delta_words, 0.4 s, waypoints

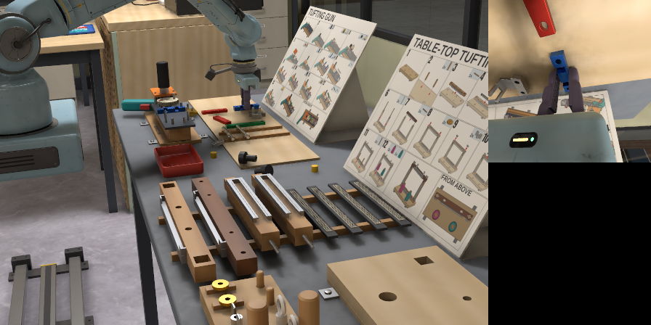R -15 447 1761, -1 100 0, -25 0 97, 16. Base. Camera 1218, -1 33 94, 100 4 0

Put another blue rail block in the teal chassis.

R up 1 near 2 tipaway 0 close 6 B500500500
